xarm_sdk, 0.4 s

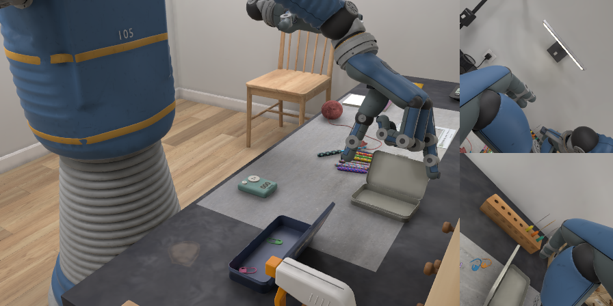R 881 18 107, 6 -28 -96, 100 -4 7, 104, tips 27 -14 197, 27 163 199, 11 70 119, -18 65 107. L 604 245 330, 56 -82 -13, -83 -56 -4, 154, tips 26 17 196, 37 -167 199, 7 -168 200, -22 -169 194. Camera 1083 -830 524, -53 73 -44, 82 57 -2
right.set_servo_cartesian([881.2, 17.6, 107.4, 175.6, 16.2, 86.3])
right.set_gripper_position(574)
right.move_thumb(26.7, -13.6, 197.3)
right.move_index(26.7, 162.6, 198.9)
right.move_middle(11.0, 69.7, 119.3)
right.move_ring(-18.4, 64.6, 106.6)
left.set_servo_cartesian([604.1, 245.4, 330.1, -163.9, -82.1, -71.8])
left.set_gripper_position(850)
left.move_thumb(26.4, 17.3, 196.4)
left.move_index(37.1, -167.0, 198.5)
left.move_middle(7.0, -167.6, 199.6)
left.move_ring(-22.1, -168.6, 193.7)

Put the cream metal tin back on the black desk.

right.set_servo_cartesian([842.6, 3.3, 155.2, 167.1, 5.5, 87.6])
right.move_thumb(27.0, -12.8, 197.2)
right.move_index(26.9, 162.4, 198.7)
right.move_middle(11.0, 69.7, 119.4)
right.move_ring(-18.4, 64.6, 106.7)
left.set_servo_cartesian([604.1, 245.3, 329.8, -164.1, -82.0, -71.6])
